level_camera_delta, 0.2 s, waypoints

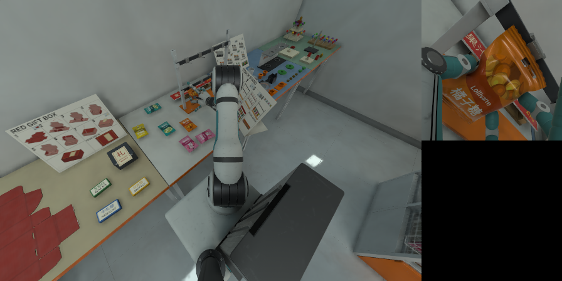R -114 665 868, -67 24 71, 73 0 69, 69, tips 0 -42 146, 110 -35 132, 25 35 146, -25 35 146, -107 -35 135. Base. Camera 799, 0 82 57, 100 0 0

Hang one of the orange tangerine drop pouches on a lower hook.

R499500501500500500498t500500500i499500500m500499500r500500500l496498496 B500500500
